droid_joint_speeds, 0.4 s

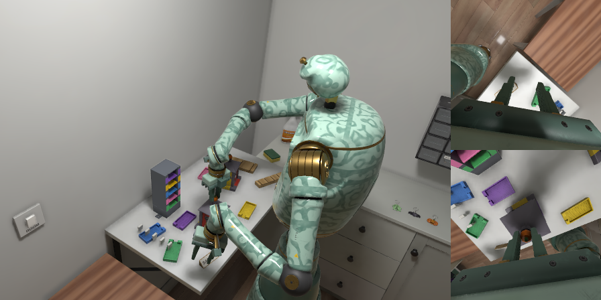R joints 78 -4 -101 81 105 -92 141, 371 93 169, 1 1 -100, -42 -91 -2, 22. L joints -15 37 0 129 63 -115 -13, 305 357 121, 24 11 -96, 92 29 26, 45. Torso joints 500. Base. Camera -2 1086 1082, 27 -79 -54, -93 -37 7

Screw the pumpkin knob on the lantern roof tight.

[0.03, 0.01, 0.00, 0.03, 0.03, 0.00, 0.72, 0.89, 0.00, 0.00, 0.00, 0.00, 0.00, 0.00, 0.00, 0.59, -0.001, 0.000, 0.000, 0.000]
